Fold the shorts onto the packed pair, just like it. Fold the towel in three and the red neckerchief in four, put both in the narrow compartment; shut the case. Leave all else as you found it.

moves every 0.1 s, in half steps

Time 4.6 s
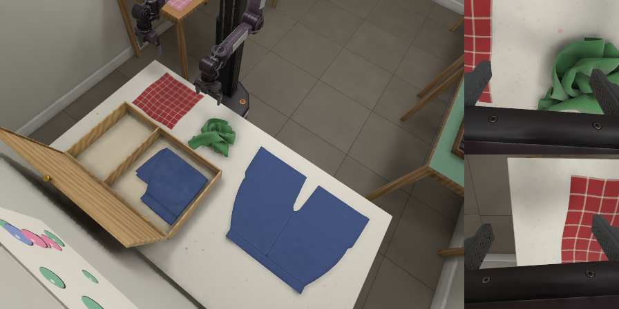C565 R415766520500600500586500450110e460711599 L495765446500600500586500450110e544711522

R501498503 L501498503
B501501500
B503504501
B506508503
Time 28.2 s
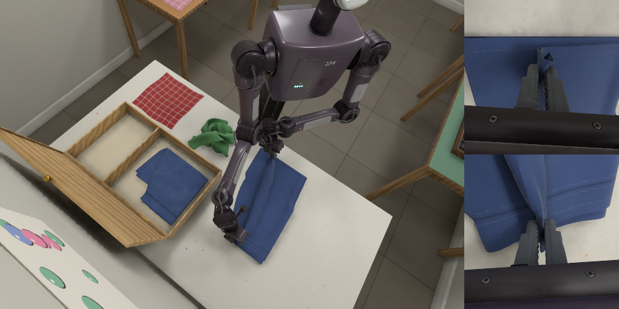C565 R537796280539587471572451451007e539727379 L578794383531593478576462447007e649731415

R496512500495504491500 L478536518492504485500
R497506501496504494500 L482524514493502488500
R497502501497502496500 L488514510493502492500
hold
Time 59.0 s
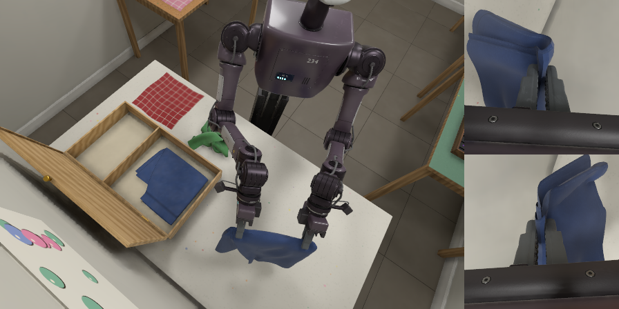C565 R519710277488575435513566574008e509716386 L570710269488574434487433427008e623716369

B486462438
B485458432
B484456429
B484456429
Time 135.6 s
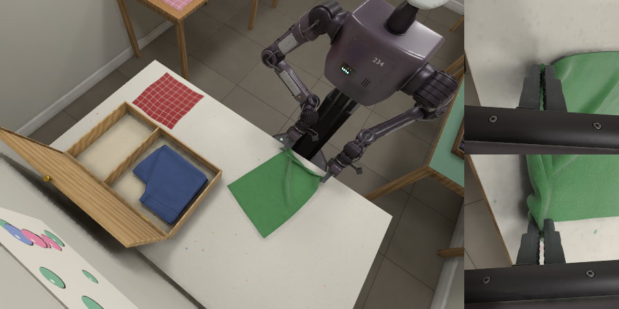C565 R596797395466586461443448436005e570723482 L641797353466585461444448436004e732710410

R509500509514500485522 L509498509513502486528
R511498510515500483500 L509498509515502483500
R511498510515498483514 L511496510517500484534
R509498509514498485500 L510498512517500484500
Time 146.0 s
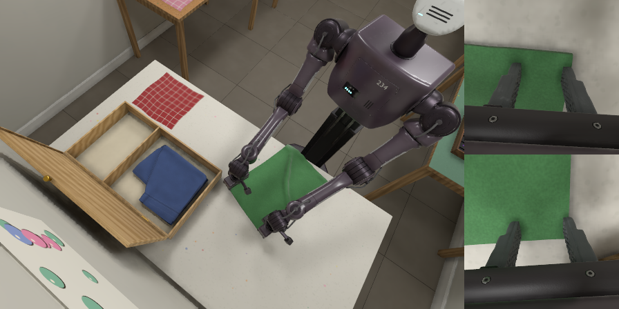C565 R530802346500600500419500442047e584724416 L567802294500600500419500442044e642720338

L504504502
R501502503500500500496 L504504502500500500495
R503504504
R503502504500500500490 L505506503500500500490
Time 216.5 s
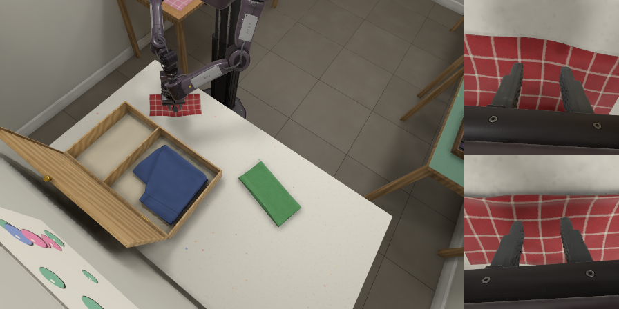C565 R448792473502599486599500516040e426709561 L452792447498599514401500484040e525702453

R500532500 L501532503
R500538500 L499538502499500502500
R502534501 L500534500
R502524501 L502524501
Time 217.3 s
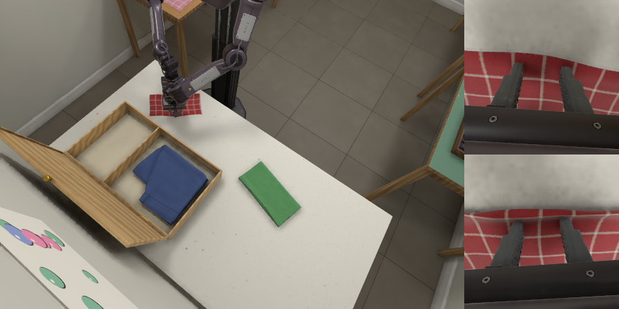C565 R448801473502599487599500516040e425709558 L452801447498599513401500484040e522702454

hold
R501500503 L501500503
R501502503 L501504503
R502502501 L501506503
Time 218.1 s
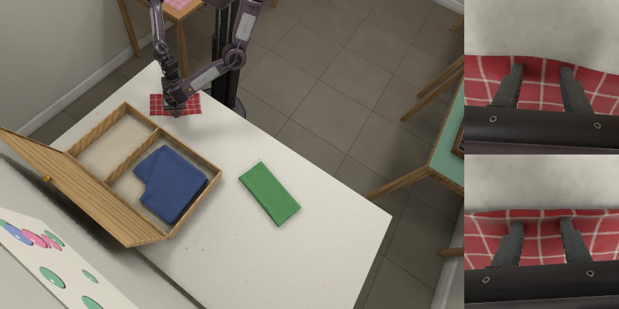C565 R448802473502599487599500516040e425709558 L451803447497599514401500484040e521701454

R500502500500500500494 L502504501500500500494
hold
hold
R502502501
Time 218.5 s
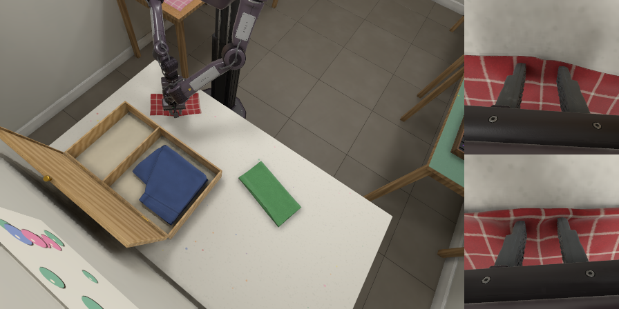C565 R447802473502599487599500516034e425709557 L451803447497599514401500484035e521701454

hold
hold
R501502503500500500496 L504504502500500500495
hold
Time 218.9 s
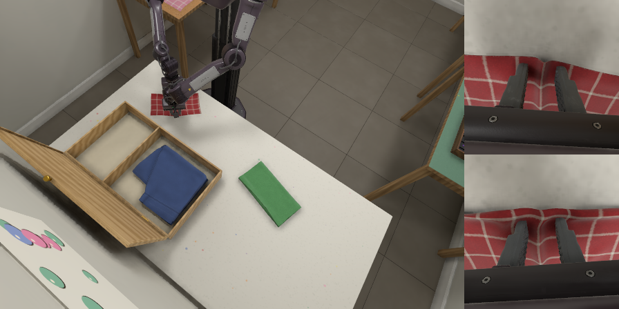C565 R448802473502599486599500516030e426709557 L451803447498599514401500484030e521701454

R499504502
hold
hold
hold
hold
hold
R499502502
hold
hold
R501504503
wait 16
L503506504
hold
L504504502
hold
hold
hold
hold
hold
hold
hold
hold
hold
hold
hold
hold
hold
hold
L504506502
hold
L504504502
hold
hold
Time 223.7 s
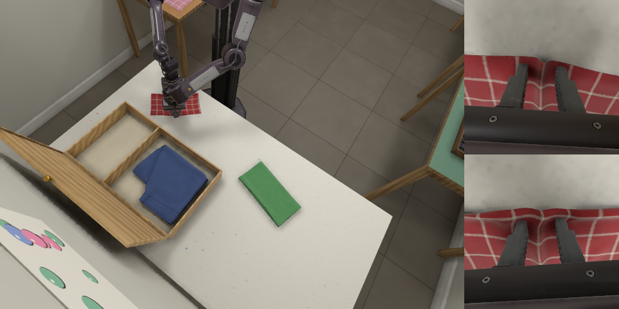C565 R448802473502599487599500516030e426709557 L451803447498599514401500484030e521701454

R499504502500500500494 L505504503500500500495
hold
L504506502
hold
L504504502
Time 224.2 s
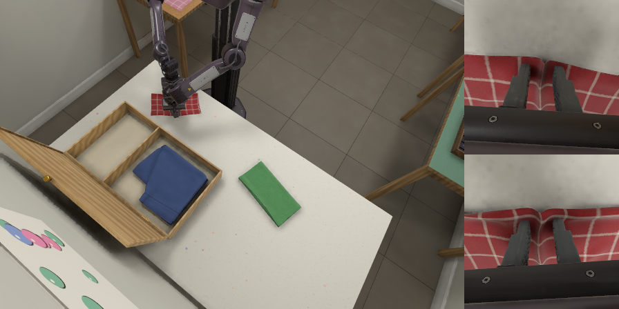C565 R448802473502599486599500516025e426709557 L451803447498599513401500484025e521701454

hold
R501506503500500500495 L504504502502500501495
R501504503
R501504503500500500495 L505504503500500500495
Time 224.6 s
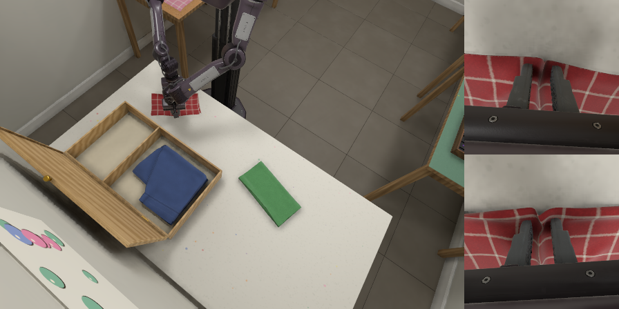C565 R448802473502599486599500516020e426709557 L451803447497599514401499484020e521701454

hold
R498504504500500500495 L504506502500500500495
hold
R499504502500500500497 L504504502
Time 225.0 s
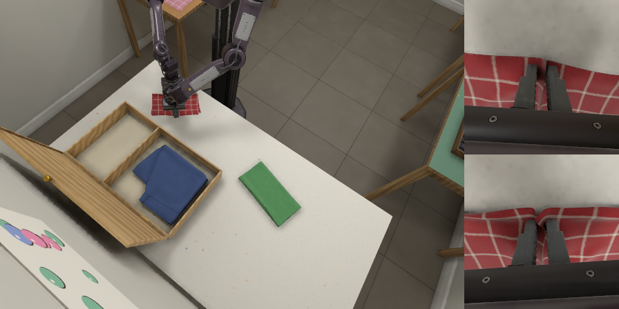C565 R448802473503599486599500516011e425709557 L451803447497599514401499484011e521701454

hold
R498504504500500500497 L504504502500500500497
hold
L505504503500500500495
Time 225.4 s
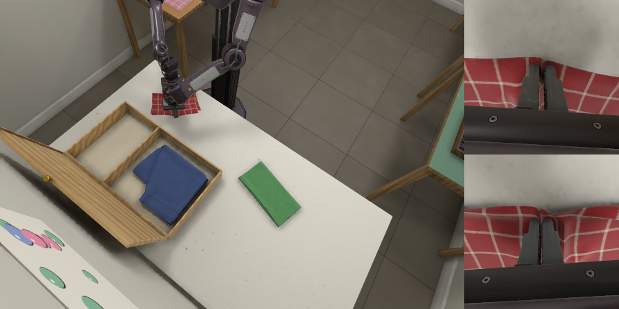C565 R447802472503599486599500516002e425709557 L451803447497599514401499485005e521701454

hold
L505506503
hold
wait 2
R498496504 L505496503501498498500
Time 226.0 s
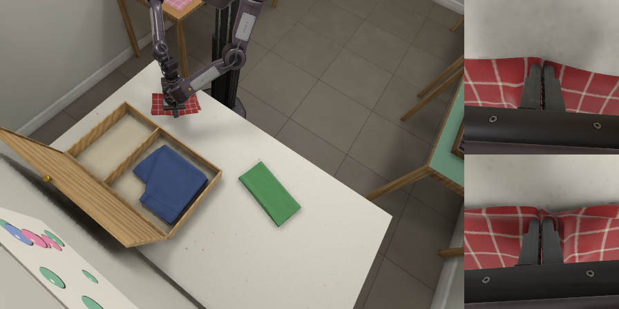C565 R447802472503599486599500516002e425709557 L451803447497599513401499485002e521701454

R497486505501502503500 L506484501
R498466504 L503462499
R501444503500500504500 L502444501499500502500
R501428503499500506500 L504430502500500504500
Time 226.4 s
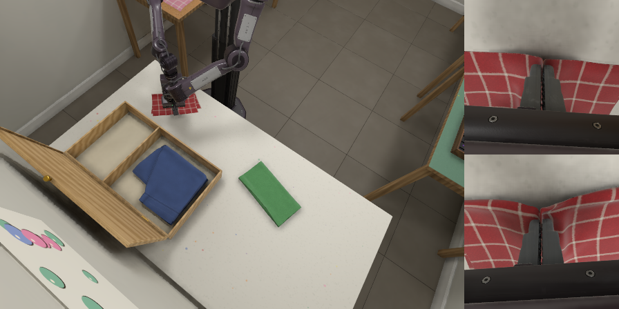C565 R447795473501599486599502516002e425709560 L451795447497599513401499484002e525702453

R501422503498500508500 L504422502499500506500
R491422496499494511500 L500420496498494508500
R482426487499486511500 L495424488499486511500
R469432476498476513500 L489432481498476513500
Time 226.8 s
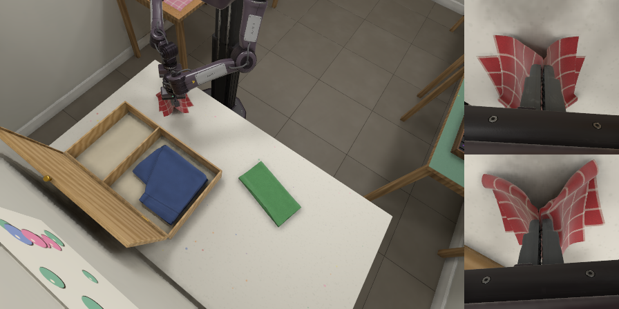C565 R445778471495599485597509521002e427709563 L451778446489599512403492479002e532702452

R459442471497470514500 L485442477496468512500
R450462462496466513500 L477460473495466511500
R443480457495466511500 L474480467495466511500
R442492451496470509500 L469492463495468511500
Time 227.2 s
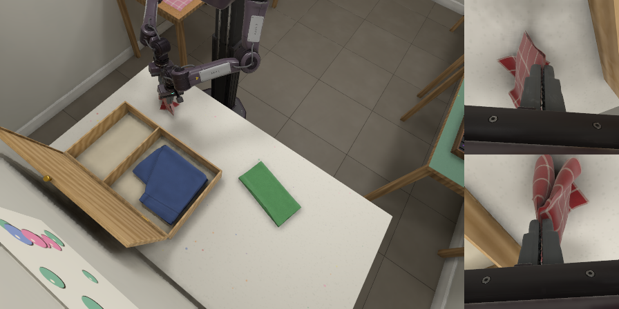C565 R434769463489597479588519544002e423708558 L446769439478598505412483455002e535702452

R442498449496472509500 L466498461493472510500
R448502452496476507500 L467502464494476508500
R457502461497482505500 L473504469495482506500
R471502472496488503500 L482502478496488503500
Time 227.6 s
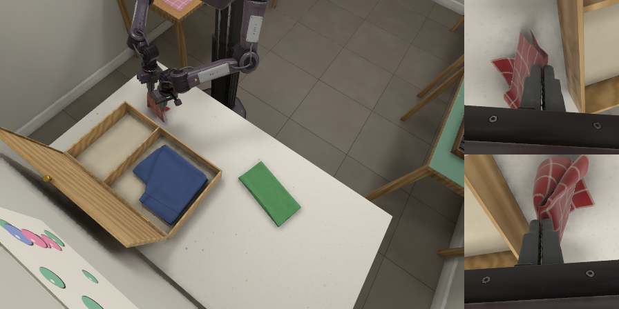C565 R422769452489596475577524558002e415705549 L439769431473596497423476441002e534702452

R483500485496492503500 L490500488499492502500
R494498495499496502500 L495498496499496502500
hold
hold
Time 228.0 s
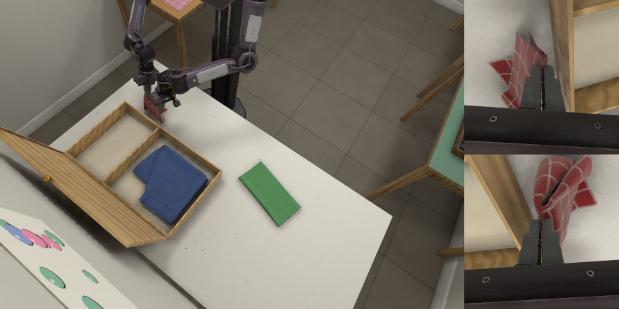C565 R420769450489596473575526561002e414704548 L437770429472596495425475438002e533702452

hold
hold
R499500502
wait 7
R501498503500500500507
hold
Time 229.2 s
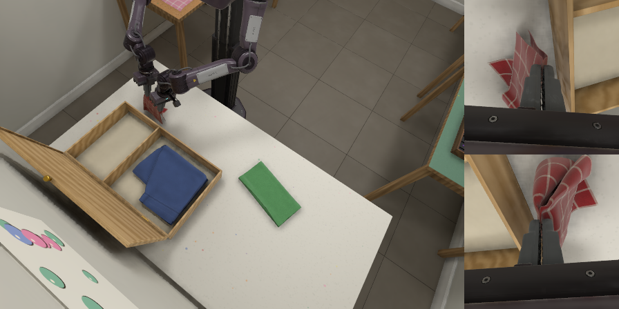C565 R420769450489596473575526561002e413704548 L437770429472596495425475438002e533702452

hold
hold
R502498501500500500497 L501498503
hold
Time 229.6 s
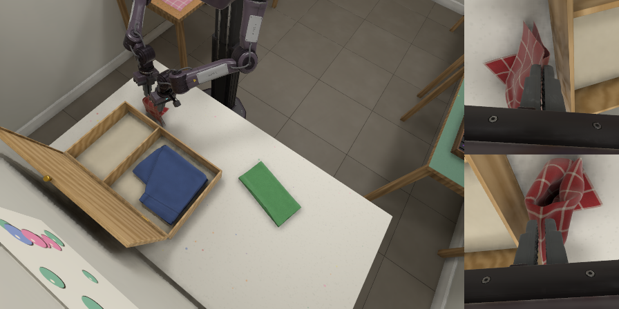C565 R420769450489596474575526561008e413704548 L437770429472596495425475438002e533702452

R502498501499500502507
hold
R501498503500500500500
hold
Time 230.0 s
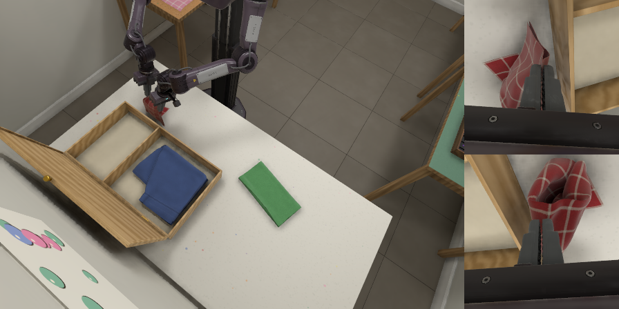C565 R420769450488596473575526561009e413704548 L437770429472596495425475438002e533702452

hold
hold
R503498504500500500507
L503496504
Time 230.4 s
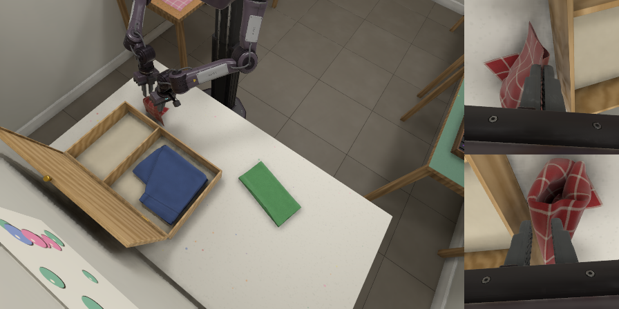C565 R420769450489596474575526561022e413704548 L437770429472596495425475438002e533702452

R501498503500500500507
R500496504
R502496505500500500508 L504496502
R502496505 L503494504
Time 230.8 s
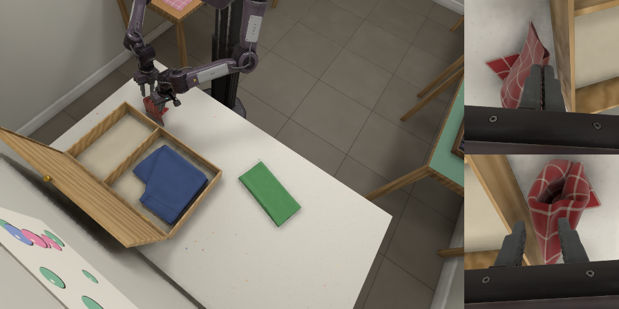C565 R420769450489596474575526561037e414704548 L437769429472596495425475438002e533702452

R501494507500500500506 L503494504
R496488513 L503492504
R490482524500500500506 L505490503
R484478532 L507486504e499504506
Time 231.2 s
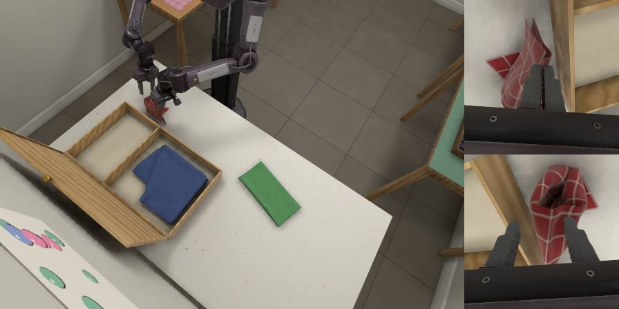C565 R419767452489596474575526561049e414704551 L438768429472596495425475438002e533702452

R482476536e491498522 L508482506
R485484535500498500500e490496520 L505478507502498501500
R487494531502496501500 L505478504503496499500
R490500529504494500500 L503476504507490499500
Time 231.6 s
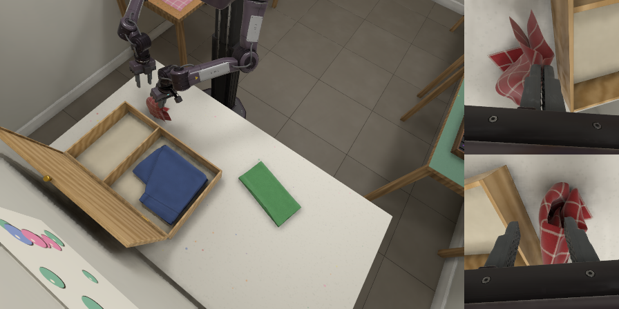C565 R415763461489596474574526562049e412704557 L439763430472596496426476437002e533703454

R490500529508490502500 L503474504514484498500
R490500529510484503500 L504472506519480498500
R491502527512480504500 L504470506521476499500
R493502528513480502500 L501468507522474500500e485478466
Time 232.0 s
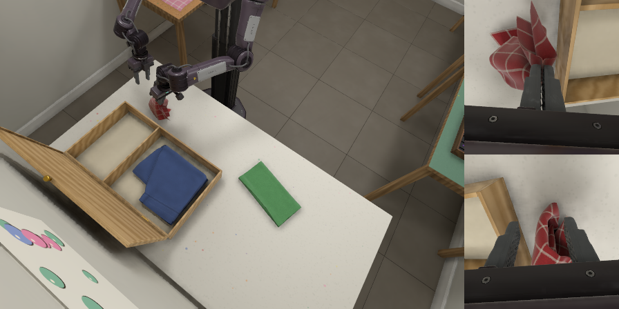C565 R413763466490597478567523570049e412703558 L439758431473596503435484426002e527704456

R494502526513478502500 L501468507524472501500e508454426
R495502520513478502500 L507468504521472502500e516454427
R496502518512478499500e486492480 L508468506519474503500e516466450
R497502516510480498500e470482483 L505468509516476503500e516476468
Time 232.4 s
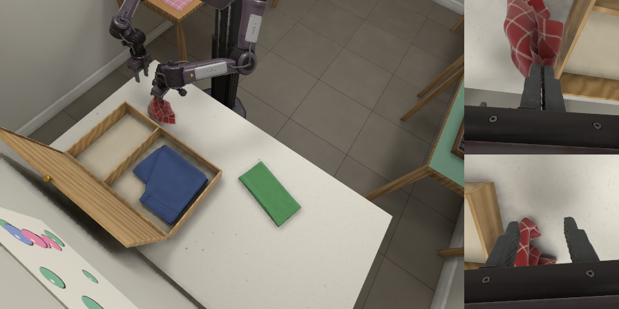C565 R411764471493599487552515584049e410702555 L440750432470594513454498411002e531695443

R495502515508480497500e459472484 L502468510513476504500e515482478
R495504515506480496500e460472487 L499470511510478507500e520488483
R496504513506480496500e470476489 L497468510507478508500e523488485
R496502512505478494500e474478489 L497468510505476509500e524488487
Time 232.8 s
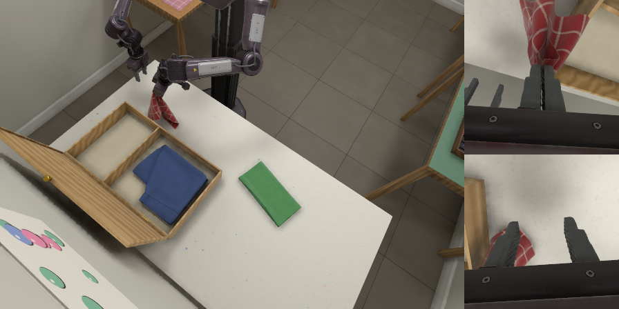C565 R410766474496600492539509592049e401697553 L439744434463592514471503404002e536692439

R497502510504478491500e473476491 L499468511504476511500e528490489
R497504510504478491500e471476490 L498468513502476510500e528490489
R498504508503478490500e474476489 L495466515501476512500e525488490
R496504507504476488500e477476489 L493466514500474513500e524494496
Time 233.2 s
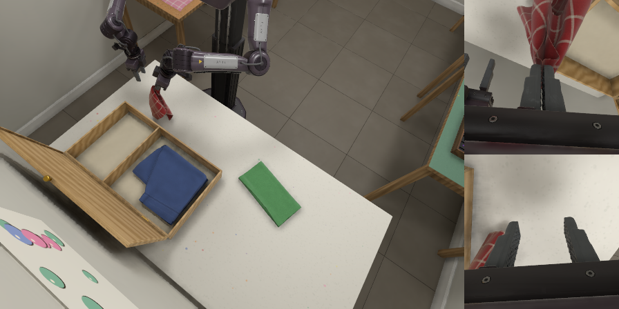C565 R409767476504600495523504597049e395691552 L438736437454588508489503401002e543690436

R498504508504476488500e478476485 L493468514498474513500
R499504506502478487500e480476486 L493470514496476512500
R501504503502480487500e484478483 L494472513496478512500
R499502502502486492500 L496478509496484509500
